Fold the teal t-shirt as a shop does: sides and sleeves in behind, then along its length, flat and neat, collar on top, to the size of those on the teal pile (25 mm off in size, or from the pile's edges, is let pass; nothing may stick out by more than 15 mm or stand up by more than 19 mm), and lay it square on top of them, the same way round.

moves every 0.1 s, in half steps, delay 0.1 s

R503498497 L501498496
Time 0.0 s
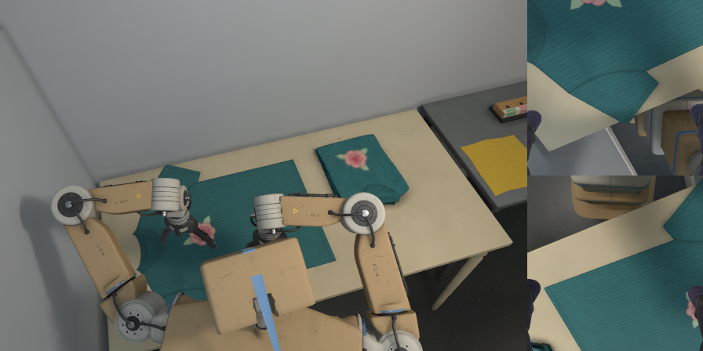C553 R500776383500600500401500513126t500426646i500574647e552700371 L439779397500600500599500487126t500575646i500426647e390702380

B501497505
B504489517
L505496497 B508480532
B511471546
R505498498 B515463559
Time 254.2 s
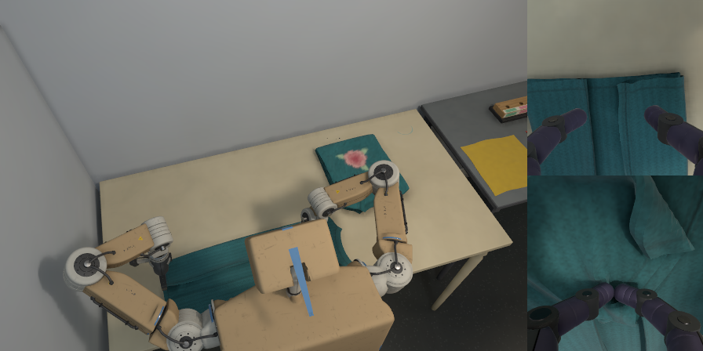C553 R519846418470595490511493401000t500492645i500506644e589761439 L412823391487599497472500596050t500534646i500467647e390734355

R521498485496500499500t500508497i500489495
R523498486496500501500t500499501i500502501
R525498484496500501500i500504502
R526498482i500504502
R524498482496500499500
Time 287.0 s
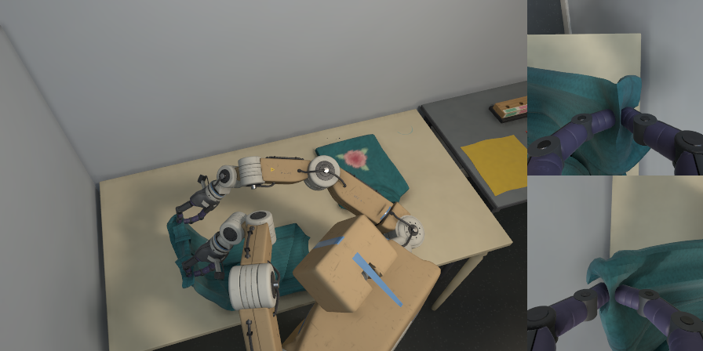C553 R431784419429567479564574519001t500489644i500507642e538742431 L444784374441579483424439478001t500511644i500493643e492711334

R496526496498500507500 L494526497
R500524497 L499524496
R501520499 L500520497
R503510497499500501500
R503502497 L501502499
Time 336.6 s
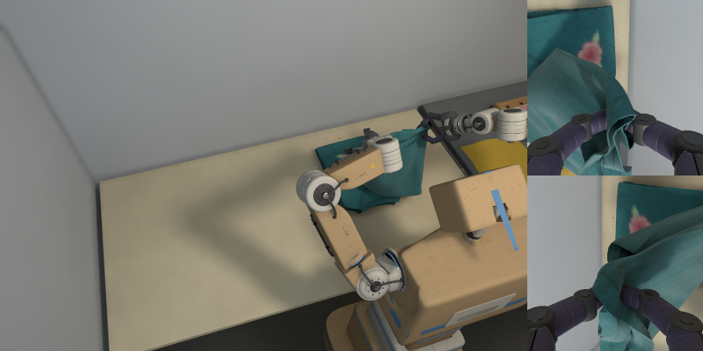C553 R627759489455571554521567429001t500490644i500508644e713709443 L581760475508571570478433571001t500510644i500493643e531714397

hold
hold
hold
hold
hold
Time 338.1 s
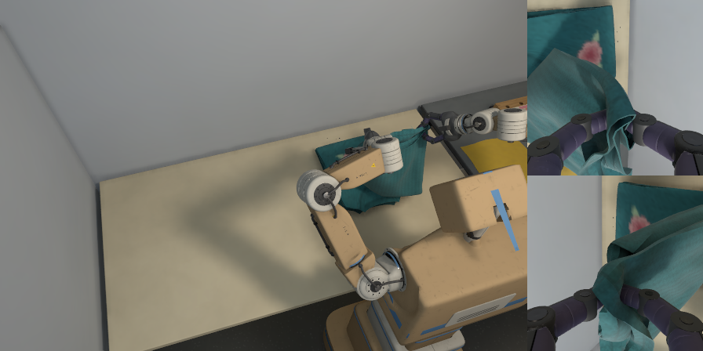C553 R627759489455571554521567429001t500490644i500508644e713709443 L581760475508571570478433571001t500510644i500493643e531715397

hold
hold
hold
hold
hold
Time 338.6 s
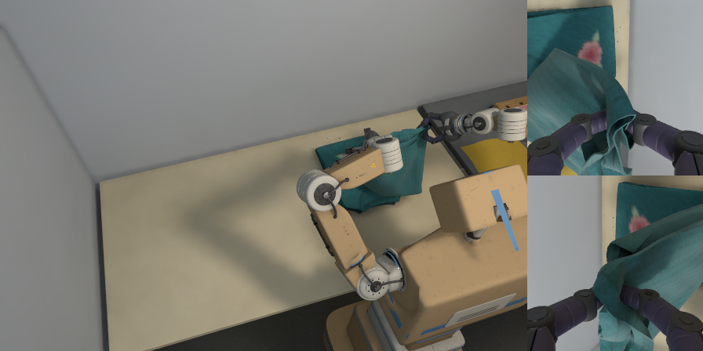C553 R627759489455571554521567429001t500490644i500508644e713709443 L581760475508571570478433571001t500510644i500493643e531715397

hold
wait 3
R500498500 L500498500
R499498502 L499498502e503496497
R498498506502500501500 L499498504e504494493
R497496510504500501500 L498496506502500501500e503496497
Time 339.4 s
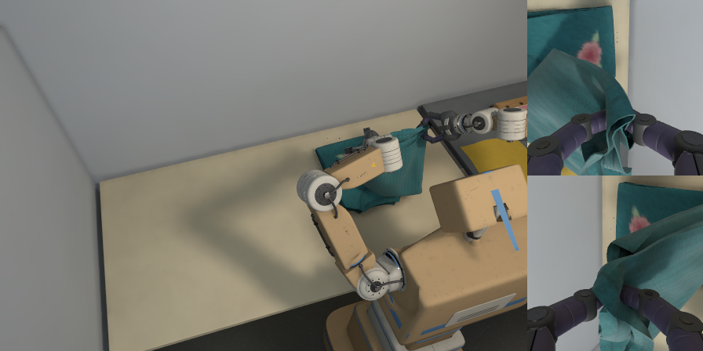C553 R627759490455571554521568429001t500490644i500508644e713709443 L581760476508571570478433571001t500510644i500493643e532714397

R496496513504498501500 L497496512504500501500e501500502
R494496519504498501500 L494498515
R493498523506500502500 L494498519504500499500
R490498526508500502500 L494498521504498499500
R489498530508500502500 L491498524504498501500
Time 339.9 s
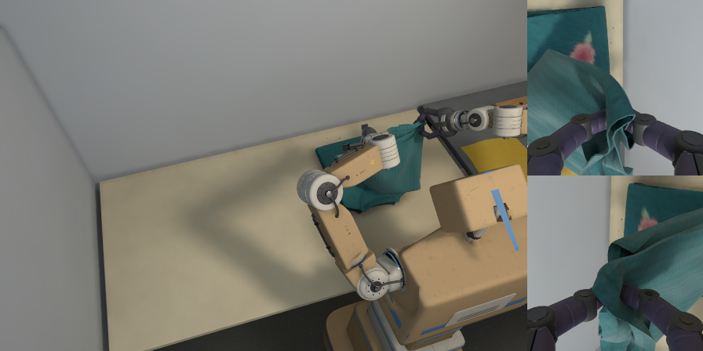C553 R625759496454568557520571432001t500490644i500508644e711711446 L579760481507569572478431569001t500510644i500493643e532714398

R490498533508498500500 L490498526506500502500
R489498536508498502500 L492496529506500502500
R486498540510500503500 L490496533506498500500
R485498544512500503500 L489498536506498500500
R485498546512498503500 L487498536508498502500
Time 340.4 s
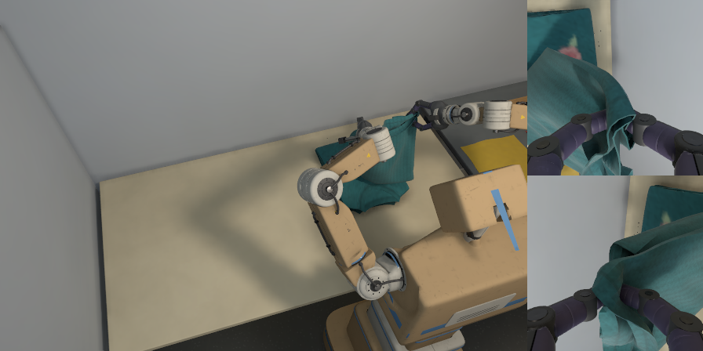C553 R621759507452563561520576438001t500490644i500508644e707713450 L576760491506566575478428566001t500510644i500493643e533717402

R484498547512498503500 L487498538508498502500
R486498548512498501500e480512517 L488498540508500500500
R483500551512498501500e478514517 L486498542508500500500
R481498551512500503500 L486498542508498502500
R482500553512500503500 L485500544508498502500
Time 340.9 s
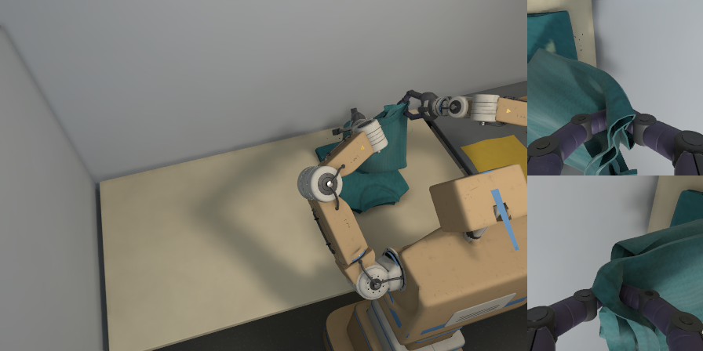C553 R616760522450556567519582446001t500489644i500507644e702717455 L572760502504562579479424561001t500510644i500493643e534720407

R482498553513498504500 L487500544508498500500
R482500553513498504500 L488498542508498500500
R482500553513498506500 L486498542508498502500
R483500551513498506500 L488498542508496502500
R482502553513498504500t500524486 L487500544508496502500
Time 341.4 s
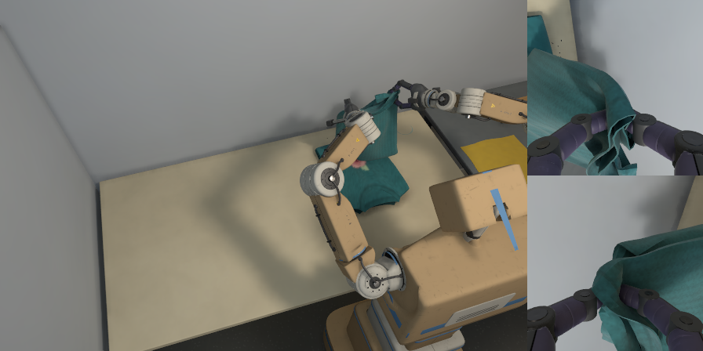C553 R611760537448547571517588455001t500489644i500507644e697724461 L568761515502557582479420556001t500510644i500493643e536724413

R483502551513498504500 L488500540508498502500
R482500549513498504500 L486504540508498502500
R483500545511500505500 L487502538508496500500
R483502543511500505500 L489502536508496500500
R485502544512498503500 L490502535508498502500
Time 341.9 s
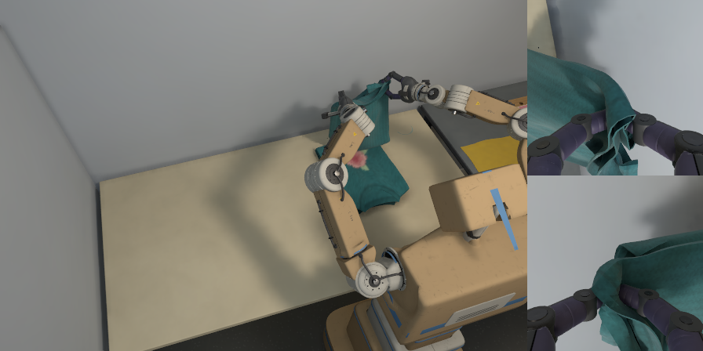C553 R606761552446538575515592464001t500489644i500507643e689732465 L564762527499552586478416550001t500510644i500493643e540728418

R486502540512498503500 L490502533506498502500
R487502536510500503500 L489500530506498502500
R486502533510500503500 L492502527506498502500
R487500530509498505500 L493500523506498502500
R490500526507498504500 L494502521504498501500
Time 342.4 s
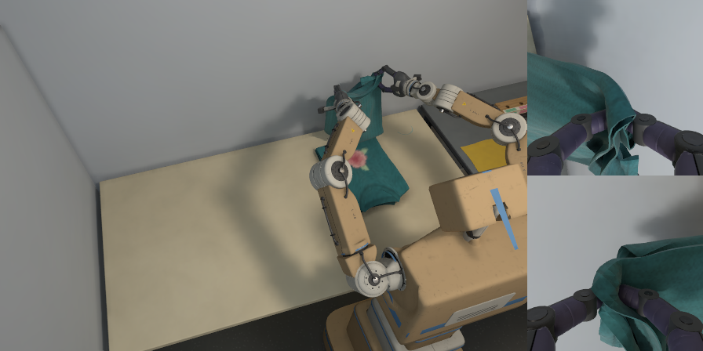C553 R601762563444530577513595472001t500489644i500507643e681740468 L562763536497548588479414546000t500510644i500493643e544732423

R494500521506500502500 L495500517504498501500
R495500517506500502500 L494500515504498501500
R494500513506500502500 L495500511
R497498510 L498498508
R499498504504500501500 L499498502502500501500
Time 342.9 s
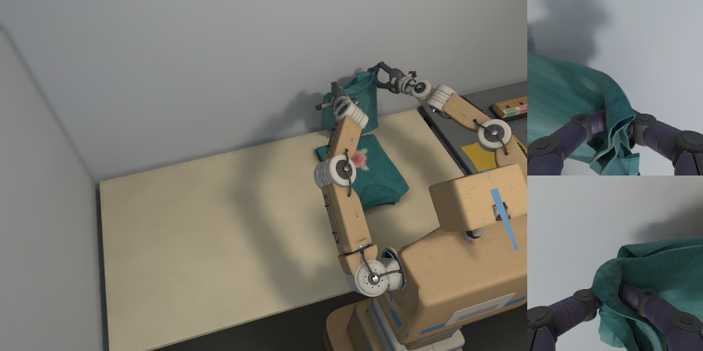C553 R599763569443527578512596476001t500489644i500507643e674747468 L560764541495546589479413544000t500510644i500493643e547735425

R501498498 L500498500
hold
hold
hold
hold
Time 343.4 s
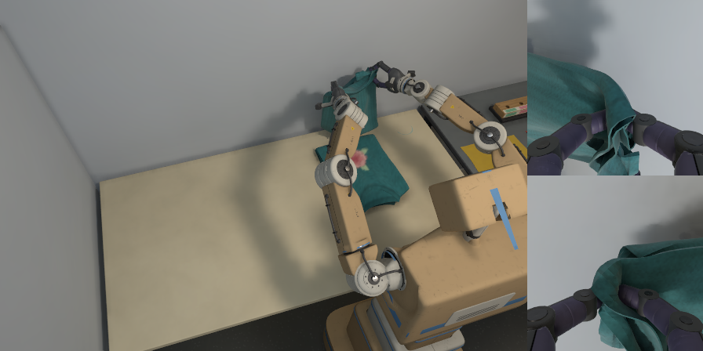C553 R599763569443526578512597477001t500489644i500507643e673748468 L560764542495546589479413544000t500510644i500493643e547735426

hold
L500498494
hold
hold
hold
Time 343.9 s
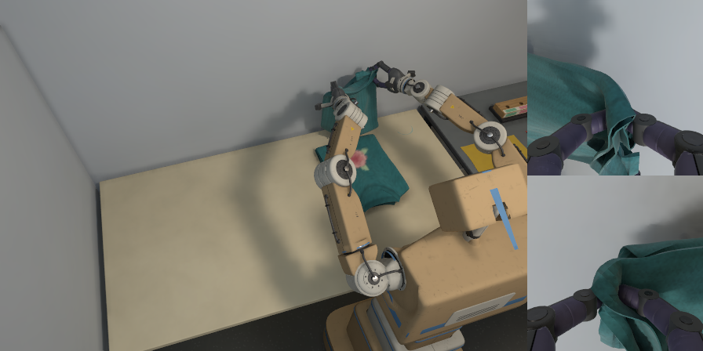C553 R599763569443526578512597477001t500489644i500507643e673748468 L560764542495546589479413544000t500510644i500493643e547735426

hold
hold
hold
hold
hold
hold
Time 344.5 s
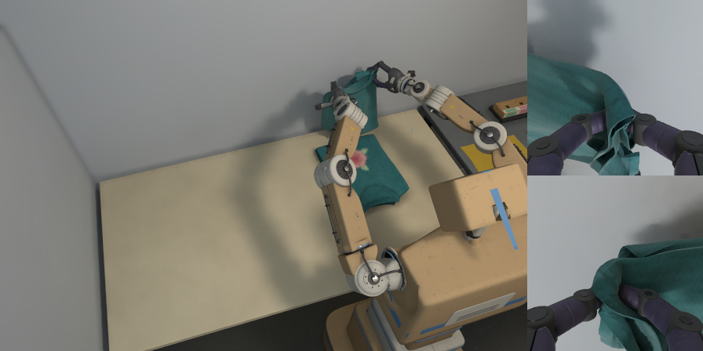C553 R599763569443526578512597477001t500489644i500507643e673748468 L560764542495546589479413544000t500510644i500493643e547735426

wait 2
R502504492 L500502494
R501510490 L498508493
R500516487 L496514493
R501516488 L496516491
R502518486500502500500 L497518489
